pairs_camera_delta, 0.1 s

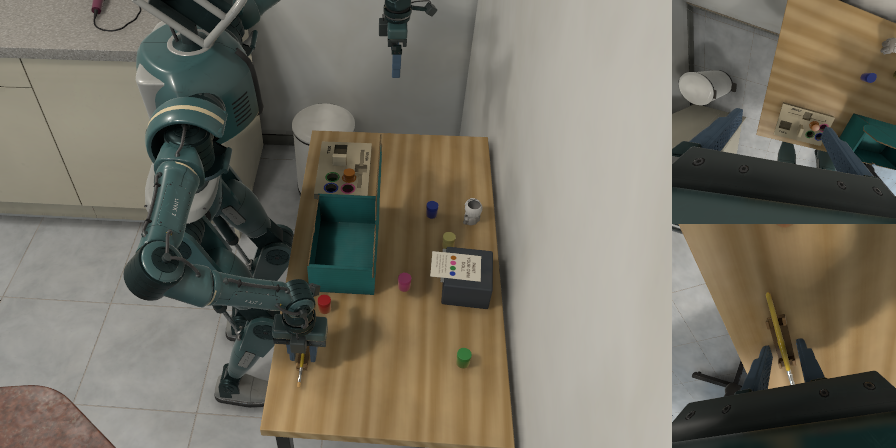R -73 288 1536, 2 68 74, 100 5 -8, 35. L 154 -426 1807, 3 68 74, -3 74 -67, 110. Base. Camera 1346, -3 -68 -74

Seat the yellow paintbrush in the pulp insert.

R: grip=-7 | L: position x=+0 y=+0 z=+0
